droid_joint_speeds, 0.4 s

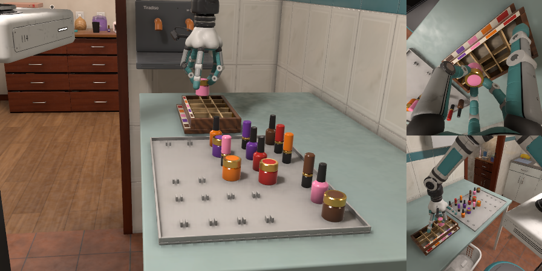R joints -44 43 95 0 42 31, 469 395 134, 0 -1 -100, 97 22 0, 33, tips 0 -25 146, 100 -33 140, 14 20 147, -14 19 146, -96 -31 142. Torso joints 858. Base. Camera 569 -847 394, -7 94 -33, 100 9 3

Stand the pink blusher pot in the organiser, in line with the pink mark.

[-0.12, 0.16, -0.08, 0.00, -0.08, 0.12, 0.89, 0.000, 0.000, 0.000, 0.000, 0.000, 0.000, 0.003, -0.001, 0.000, 0.000, 0.000, 0.000, 0.000, 0.000, 0.000, 0.000, 0.000, 0.000, 0.000]
